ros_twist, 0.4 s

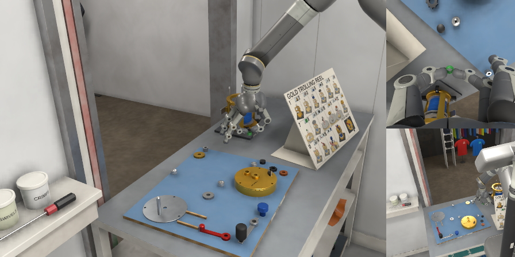R 664 -36 909, 8 -8 -99, 73 68 0, 10, tips 0 -19 158, 30 95 176, 0 14 160, -30 95 176. Base. Camera 105 1147 1522, 52 -75 -41, -83 -55 -4

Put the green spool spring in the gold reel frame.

twist: {linear: {x: 0.068, y: -0.187, z: 0.151}, angular: {x: 0.00, y: 0.00, z: 0.04}}
gripper: {position: 0.000}
thumb: {thumb_x: 0.000, thumb_y: 0.000, thumb_z: 0.000}
index: {index_x: 0.000, index_y: 0.000, index_z: 0.000}
middle: {middle_x: 0.000, middle_y: 0.000, middle_z: 0.000}
ring: {ring_x: 0.000, ring_y: 0.000, ring_z: 0.000}
cmd_vel: {linear: {x: 0.000, y: 0.000}, angular: {z: 0.000}}
